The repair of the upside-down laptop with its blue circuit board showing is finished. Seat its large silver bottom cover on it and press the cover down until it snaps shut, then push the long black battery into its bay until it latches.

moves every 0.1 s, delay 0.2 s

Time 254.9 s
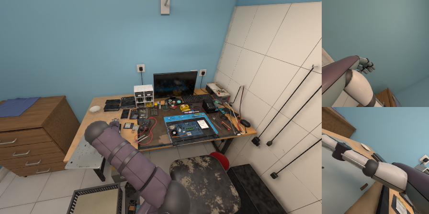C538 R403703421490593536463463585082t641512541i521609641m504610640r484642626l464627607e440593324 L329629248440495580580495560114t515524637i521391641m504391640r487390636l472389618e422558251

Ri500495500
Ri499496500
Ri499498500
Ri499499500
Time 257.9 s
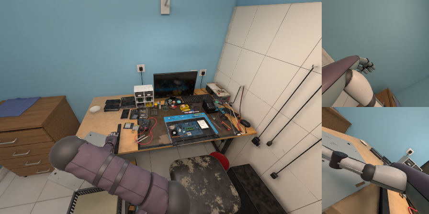C538 R409703388497593537477463590086t634501565i521603640m504603640r486615635l470613617e433585299 L329629248440496580580495560114t515524637i521391641m504391640r487390636l472389618e422558251

R495466484485525513500t431504519m500488500r500488500l500489500
R493476479481530515500t467510504m500488500r500488500l500490499
R492483476479533516500t492512500m500488500r500488500l500490499
R493485475478534517500t498511500m500488500r500488500l500489500
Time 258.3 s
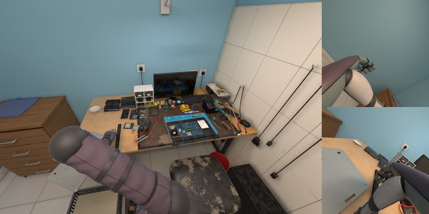C538 R409690386495595530493470595091t523485640i521597641m504587640r487591636l473592621e441571300 L329629249440495580580495560114t515524637i521391641m504391640r487390636l472389618e422558251

R493486474477535517500t500511500m500495500r500488500l500488500
R494486474477535517500t500511500m500495500r500495500l500495500
R494487474477535517500t500510500r500495500l500495500
R494487474478534517500t500509500l500497500
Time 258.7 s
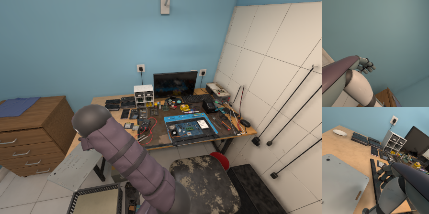C538 R405684376481598509539499592069t515501640i521598640m504573640r487574636l473576621e457561314 L329629248440495580580495560114t515524637i521391641m504391640r487390636l472389618e422558251

R494488473478534517500t500507500
R495488472478535517500t500499500i500496501m500498500r500507500l500507500e529496525
R495489472478535517500t501510499i500488501m500495499r500506500l500507500e533499530
R495489472478535517500t500499500i500489500m500501500r500498500l500498500e537501533
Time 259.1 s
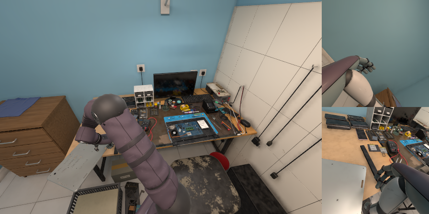C538 R402680366463593496568530567057t515512640i521598640m504570640r487571636l473573621e466559321 L329629248440495580580495560114t515524637i521391641m504391640r487390636l472389618e422558251

R496490472478534517500t500499500i500489499m500502500r500495500l500495500e538503533
R496494473480534519500t499497500i500489499r500495500l500495500e539505532
R499507479486531524500i500488500l500498500e538508531
R501522486493528530500i500488500e533512529
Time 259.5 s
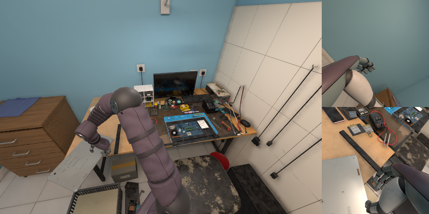C538 R399676357443582493578556527049t515512640i521584640m504569640r487571636l473574621e478559331 L329629248440496580580495560114t515524637i521391641m504391640r487390636l472389618e422558250

R504534491499525533500t500501500i500495500e518514523
R504539493501523534500t500499500
R504538491501521532500t501514498i500493499m500496499
R503535491501518529500t500501500i500498500m500500501
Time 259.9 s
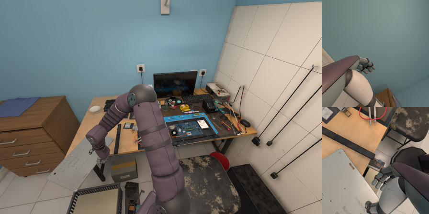C538 R397682354420559510560580499042t515513640i521572640m504569640r487570636l473573621e485562338 L329628248440496580580495560114t515524637i521391641m504391640r487390636l472389618e422557250

R503528493502515524500t501509499i500495499m500498500
R503521497503512519500t500494501i500502501m500502501
R503513500502508512500
Rm500502500
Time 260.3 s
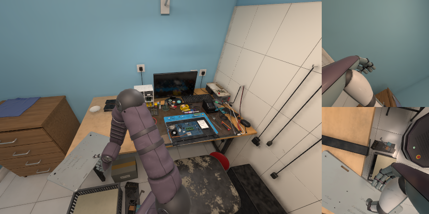C538 R397692352410534527533594492034t515519639i521568640m504568641r487570636l473573621e472565334 L329629249440496580580495560114t515524637i521391641m504391640r487390636l472389618e422557251

hold
hold
hold
R501499499
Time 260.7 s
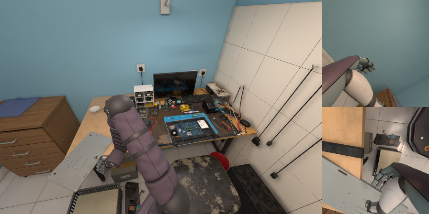C538 R397695353409524533522597492039t515515640i521569641m504570640r487570636l473573621e465568332 L329629249440496580580495560114t515524637i521391641m504391640r487390636l472389618e422557251

hold
R501503500502500502500t500505500i500494500m500495500r500495500l500495500
R500511502505499507500e482518501
R499520503507498512500t500505500m500495500r500495500l500495500e473533506
R498525505509497515500t500508498i500496498m500498499
R496522506508497514500t499500500i500499500m500499500
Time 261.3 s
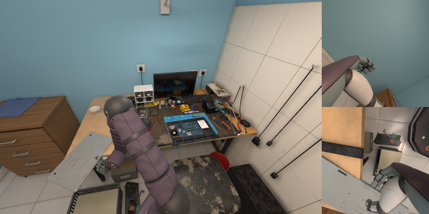C538 R397695353408521534520598493032t515518640i521565641m504566640r487566636l473569621e463570332 L329629248440496580580495560114t515524637i521391641m504391640r487390636l472389618e422557251

R491514506t500499500i500501500
R486506505503499505500t500497501
R485502504
R488500503
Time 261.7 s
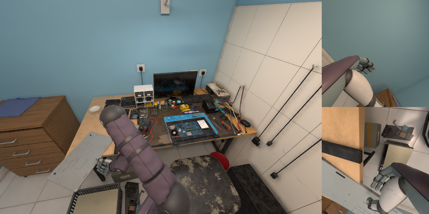C538 R395702355405504532505600503027t515521639i521563640m504564640r487564636l473567621e454584335 L329628248440496580580495560114t515524637i521391641m504391640r487390636l472389618e422557250

hold
hold
hold
hold
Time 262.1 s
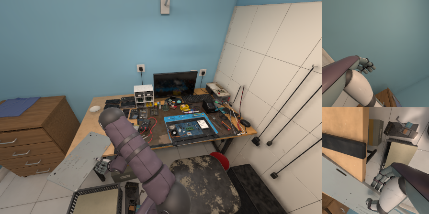C538 R391703357405503532504600504028t515520640i521563640m504564640r487564636l473567621e453585335 L329628248440496580580495560114t515524637i521391641m504391640r487390636l472389618e422557250

Rt500505500i500496500m500495500r500495500l500495500
hold
Rt500505500i500496500m500495500r500495500l500495500
Rt500504500i500496500m500495500r500495500l500495500
Rt500504500i500496500m500495500r500495500l500495500
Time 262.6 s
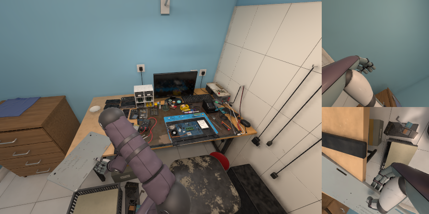C538 R391702357405503532504600503020t515525640i521560640m504559640r487559636l473562621e453585335 L329628248440496580580495560114t515524637i521391641m504391640r487390636l472389618e422557250

Rt500504500i500496500m500495500r500495500l500495500
Rt500505500i500496500m500495500r500495500l500495500
Rt500505500i500496500m500495500r500495500l500495500
Rt500505500i500495500m500495500r500494500l500495500
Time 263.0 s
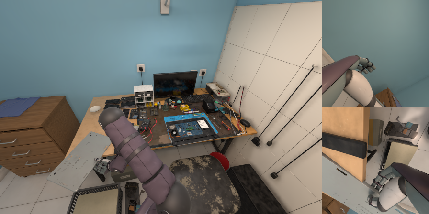C538 R391702357405503532504600503008t515530640i521554640m504552641r487552636l473555621e453585335 L329628248440496580580495560114t515524637i521391641m504391640r487390636l472389618e422557250

Rt500505500i500495500m500495500l500496500
Rt499500500i500495500r500499500l500497500
Rt500502499i499500500m500499499r501498499l500496500
Rt501517494i499494497m500496497r501497498
